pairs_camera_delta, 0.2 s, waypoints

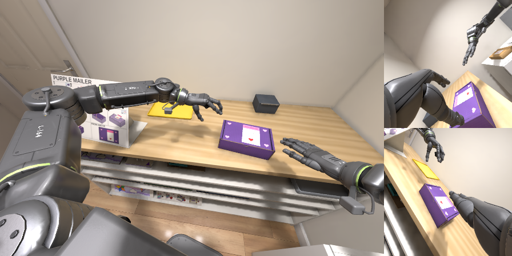R 320 122 395, -7 52 85, -21 -84 50, 25, tips 46 87 63, 23 120 81, 4 128 85, -15 122 82, -33 103 72. L 73 -50 507, 58 64 51, -81 34 49, 70, tips 13 2 105, 19 -80 107, 5 -81 105, -8 -33 56, -18 -33 50. Base. Camera 507, 0 -72 -70

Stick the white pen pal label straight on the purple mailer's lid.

done
